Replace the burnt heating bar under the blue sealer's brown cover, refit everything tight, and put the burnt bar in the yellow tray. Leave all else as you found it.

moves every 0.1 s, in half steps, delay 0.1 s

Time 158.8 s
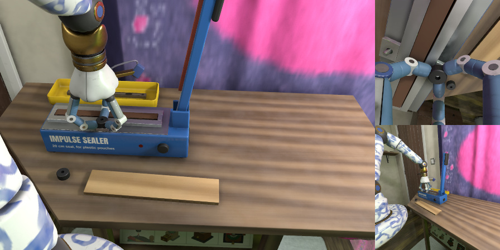C540 R461609377500600500490500401020t500482632i518507632m487510631e444502311

hold
Rt500505497i491497495m505494496
Rt500499500i500499500m501500500
Ri501500500m499501500
Rt500498500i501501500
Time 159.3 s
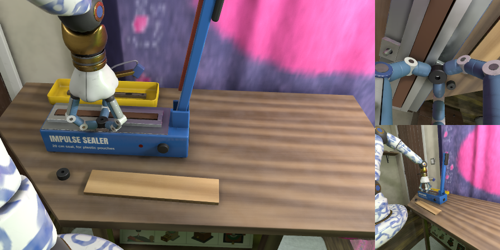C540 R461609377500600500490500400022t500480632i519507632m486511632e444502311

Rt500498500i501501500m498501500
Rt500497500i502502500m497501500
Rt500495500i504504500m494502500
Rt500494501i502504500m494501500
Rm495501501
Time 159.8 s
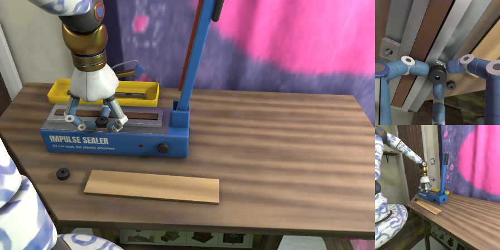C540 R461609377500600500490500401031t500476631i522511632m481513632e444502311

Rt500496502
R500490500500496500500t500496502
R497468498500488500500e499490478
R492460493500464500500i501501500m498500500e506486471
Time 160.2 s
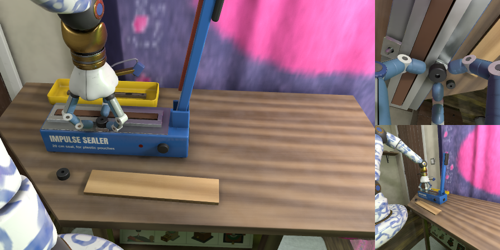C540 R460606377500600501493501400036t500472633i522512632m479513633e444501309

R486476485498428499500t500501500
R482494480498404499500
R480500479500394500500
R477502479500394500500
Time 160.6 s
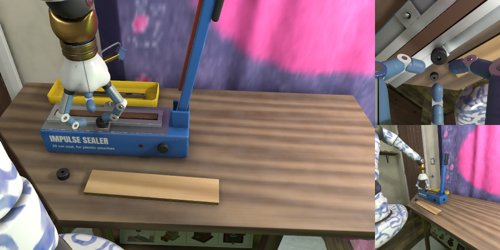C540 R457602373500600500552500414037t500473633i523513632m477513633e448498304

R478504478500392500500
R477504479500392500500
R479504480501396498500
R480510479501394498500
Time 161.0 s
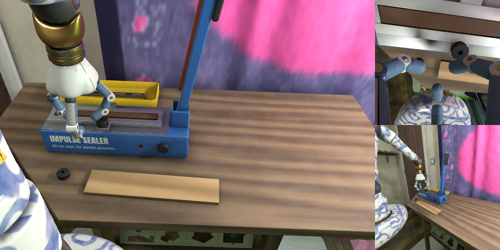C540 R452602369501600500597499475037t500473633i523513632m477513633e453496300

R480514479500394500500
R480518479500394500500
R477520479500392500500
R477522479500394500500
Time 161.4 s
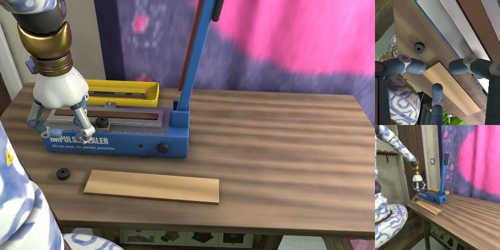C540 R448605364500600501587499549037t500473633i523513632m477513633e455495299

R477524479500394500500
R480530479500394500500
R480540479500394500500
R483544482500408500500
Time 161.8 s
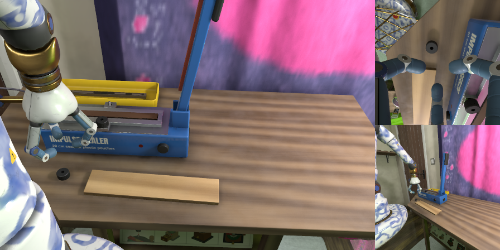C540 R444611360500600500529500596037t500473633i523513632m477513633e455495300

R485540486501426498500
R490528489500452500500
R496516495500478500500
hold
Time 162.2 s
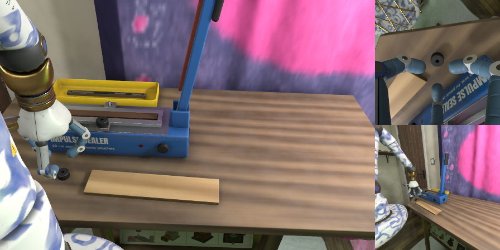C540 R441617358500600500492500600037t500473633i523513632m477513633e453496303

R500502500500500500500
hold
R502510501
R502526501
R502542501
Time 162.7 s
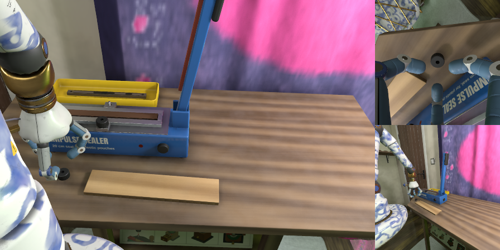C540 R442619358500600500492500600037t500473633i523513632m477513633e453497304

R502548501
R503544499e481514524
R503534499
R500520500
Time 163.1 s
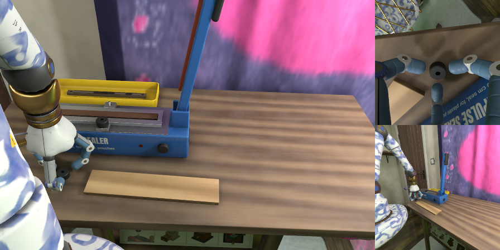C540 R442628358500600500492500600037t500473633i523513632m477513633e449500310

hold
hold
R500502500t500504499i498499500m503499500
Rt500506499i496498500m504498500
Rt500505500m504498500
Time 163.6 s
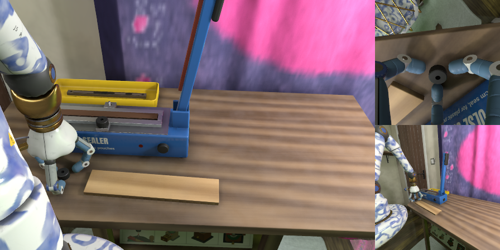C540 R442629358500600500492500600034t500475633i522512632m478512633e448500311

Rt500503500i496498500m504498500
Rt500502500i496498500m504498500
Rt500503500i496498500
Rt500499500i499500500m501499500
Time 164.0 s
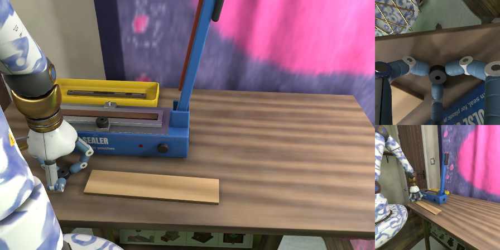C540 R442629358500600500492500600024t500480632i518510632m483510633e448500311

Rt500502498i496498497m504497497
Rt500505497i493496495m508495495
Rt500506496i491495494m510495493
Rm508496495
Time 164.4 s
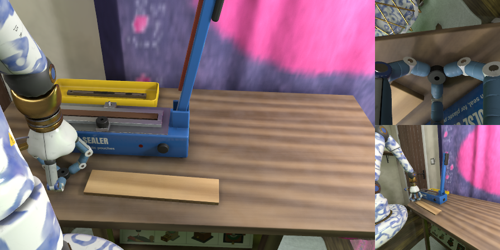C540 R442629358500600500492500600021t500481632i516509631m485508631e448500311

Rt500503499i496498498m505498498
hold
Rt500503499
Rt500503498
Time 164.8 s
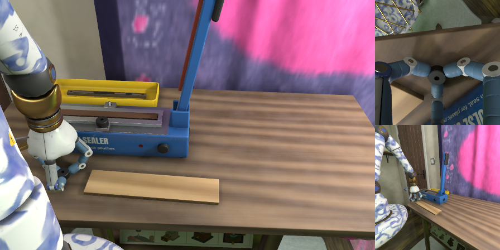C540 R442629358500600500492500600021t500481632i516509631m485509632e448500311

hold
hold
R502474501500498500500
R502442504500490500500
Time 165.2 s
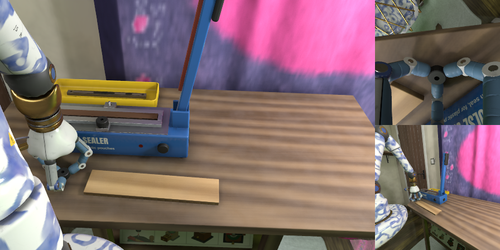C540 R442628358500600500492500600021t500481632i516509631m485509632e449499309

R507414511500468500500
R511406521500442500500t500504498i495496497m506497496
R518424532501416498500t500505497i494496496m507496495
R523452540499396497500i493496496m508495495
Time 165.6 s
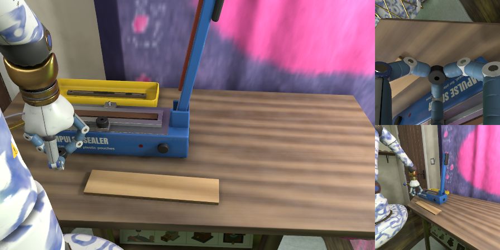C540 R443611361499600501463499593021t500481632i516509631m485509632e457495300

R522474544499388497500
R522484544499386497500m507496496
R523486542501388498500
R523486542501386498500
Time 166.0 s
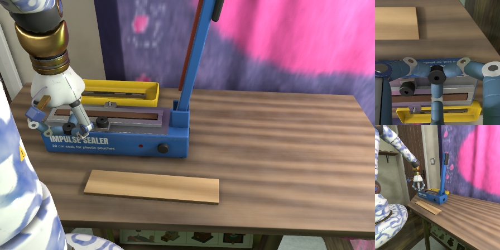C540 R448605370500600500408500539020t500481631i516509631m485508631e458496304

R523488542501386498500
R522492541501386498500
R522496544501386498500
R523498542501388498500
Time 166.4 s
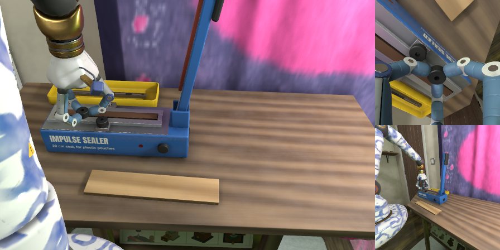C540 R453602379500600500408500460020t500481631i516509631m485508631e461498310

R523500542501386498500
R522502541500392500500e511512528
R518502532500412500500
R513502524501436498500
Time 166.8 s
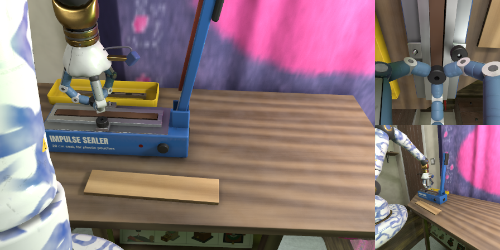C540 R457602387500600499463499407020t500481631i516509631m485508631e463501316

R510500518501450498500
R509502517500452500500e535506512
R510504515500452500500e574512517
R513506517501452498500e606522522
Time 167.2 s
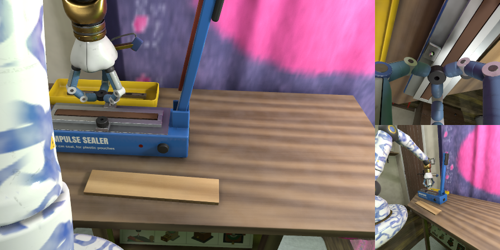C540 R459602391500600499500499400020t500481631i516509631m485508631e471503320

R512502519501454498500e610532522
R505498515502470501500e573524514
Re531510503
Rt500504498i495496497m506497497
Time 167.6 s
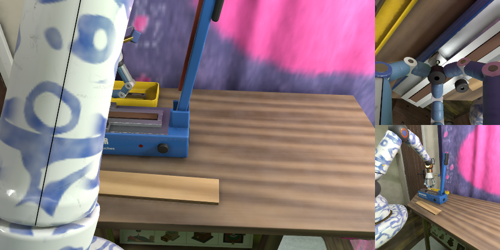C540 R461602394500600500527500404020t500481631i516509631m485508631e486508324

Rt500503498i496496498m504498498
R500504500
R500516500e511506505
R503530499i495497497e522514511
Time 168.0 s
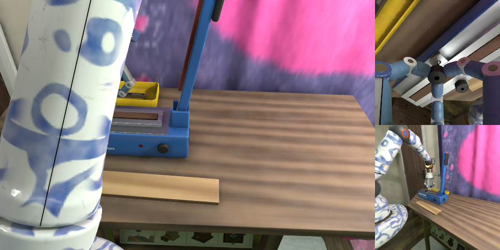C540 R461602394500600500527500404021t500480631i516508632m485508632e487508324

R503532499e522514511
R500524500e514510508
R500514500
hold
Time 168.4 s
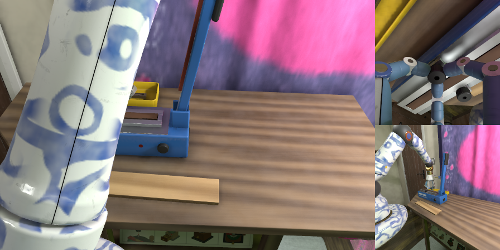C540 R461607394500600500526500404021t500480631i516508631m485508632e491511326

R500502500
hold
R500502500
R500506500
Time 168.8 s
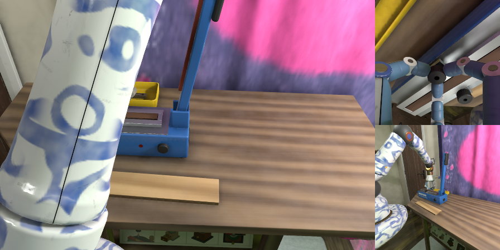C540 R461607394500600500526500404021t500480631i516508631m485508632e491511326

R500510500500504500500e511506502
R500508500500528500500e511506502
R500504500500558500500m505497497
R500504500500590500500t500504498i494497496
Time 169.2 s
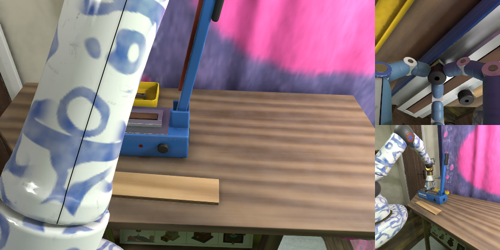C540 R461608394500600500514500401021t500481631i516508631m485509631e491512327

R500504500502612501500t500505498i493496496m506496496
R500504500502620501500i492496496m507495496e459480491
R499502502502624501500
R499502502501622503500
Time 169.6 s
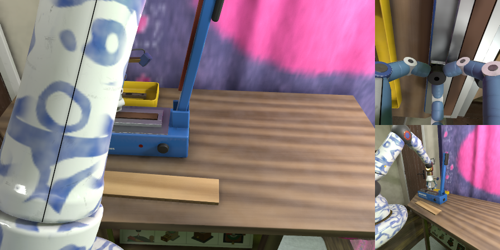C540 R461608394500600500440500420020t500481631i516508631m485509631e484508326

R502502501501622503500
R502504501499622502500
R500504500500624500500
R500502500500622500500
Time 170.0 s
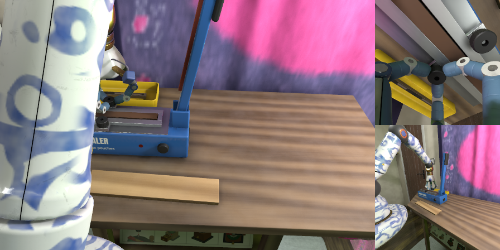C540 R461608395500600500400500496020t500481631i516508631m485509632e477506325

R500502500502622501500
R500504500501622503500
R500504500501622503500
R500502500499622502500
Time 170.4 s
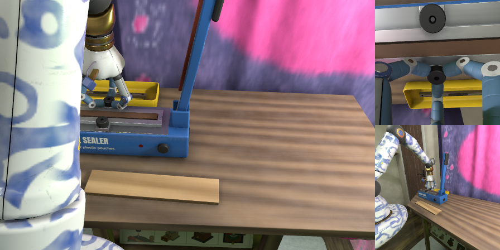C540 R461608395500600500425500566020t500481631i516508631m485509632e473506325

R500502500500620500500
R500504500500622500500
R500502500502622501500
R500502500501624503500
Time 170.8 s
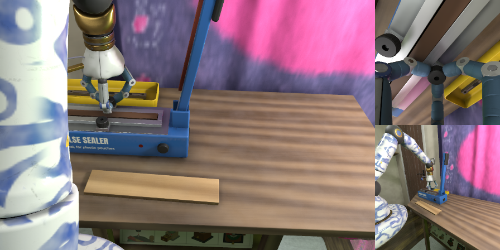C540 R461609395500600500514500599020t500481631i516508631m485509632e467505324

R500502500501622503500
R500504500499624502500
R498504499500620500500
R498502499500622500500t500505497i492497495m506494495
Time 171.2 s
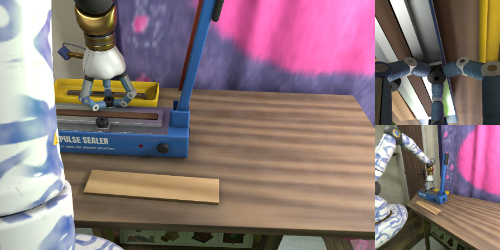C540 R462609395500600500585500552020t500481631i516508631m485509632e462505324

R498502499500622500500
R500504500500624500500
R498504499502622501500
R498502499502620501500
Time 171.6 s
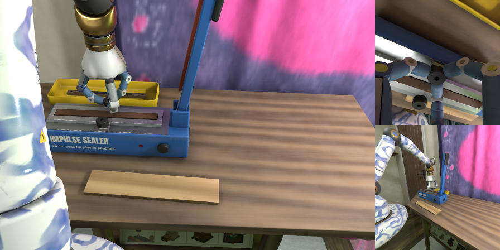C540 R462609394500600500595500468020t500481631i515508631m484508631e457505324

R497502501499622502500
R499504502499622502500
R499504502500620500500
R499502502500604500500
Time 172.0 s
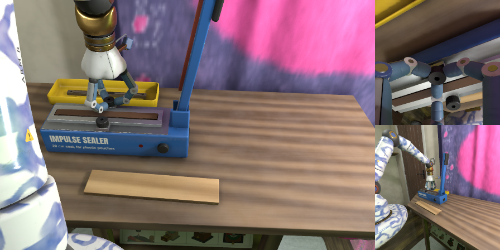C540 R462609394500600500546500411020t500481631i515509631m484508631e453506324

R499502502500582500500e471506499
R499502502500546500500
R499502502500516500500
hold
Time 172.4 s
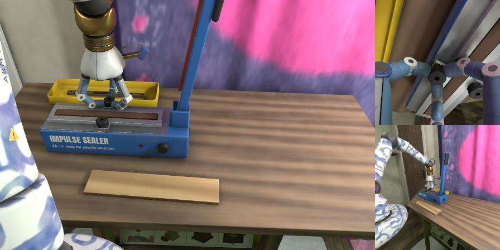C540 R461609394500600500488500401020t500481631i516509631m485508631e448507324

hold
R500504500500496500500t500502499i496498498m504497498
R500504500500494500500t500501500i499500500m501500500e491502499
R499504502500494500500t500499500i501500500m499500500e486504501
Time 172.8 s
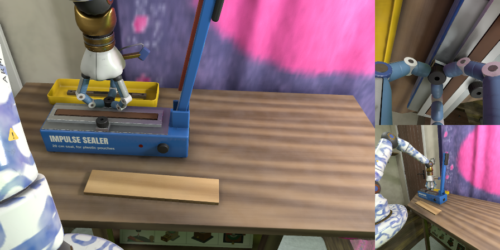C540 R461609394500600501489500401021t500481631i516509631m484508632e447507324

R498502503498490499500t500498500i501501500m498501500e490504501
R501500503498468499500t500497500i501501500m498501500
R499500502500440500500t500498500
R500500500500410500500
